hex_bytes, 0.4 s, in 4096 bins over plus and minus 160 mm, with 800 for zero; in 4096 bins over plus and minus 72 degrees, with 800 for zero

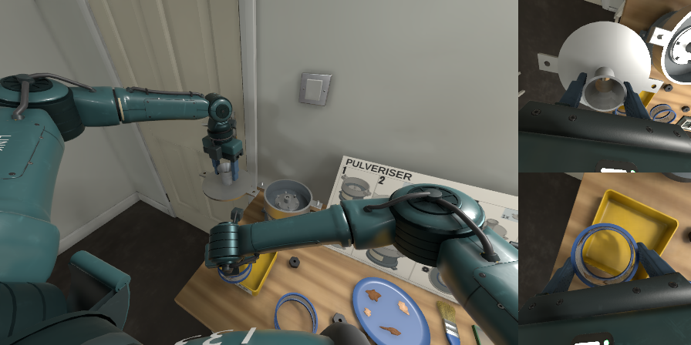R -69 495 262, -5 93 36, 99 1 12, 97. L -105 356 472, 1 100 0, 88 0 -47, 57. Base. Camera 565, 0 60 80, 100 0 0

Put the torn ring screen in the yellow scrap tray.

7D180B8938027F780A005804803805800800800913800800800
